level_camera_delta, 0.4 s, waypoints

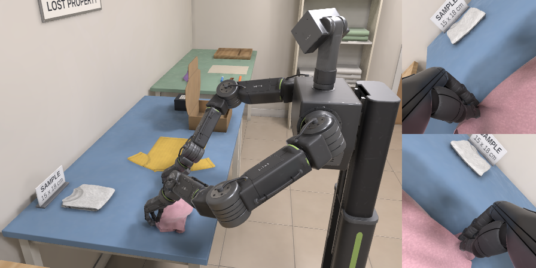R -136 806 1189, 0 100 0, -98 0 19, 0, tips 11 35 104, 18 43 106, 1 43 106, -10 40 102, -24 42 92. L -172 805 996, -1 100 0, 98 1 -19, 0, tips 13 -33 106, 18 -44 106, 2 -43 106, -11 -41 103, -24 -42 92. Base. Camera 821, 0 42 91, 100 1 0

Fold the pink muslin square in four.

R495501502500500500528t502483500i499517499m503517499r499518500l500518499 L494501500500500500527t500514498i500485499m501484499r500482499l500482500 B500500500
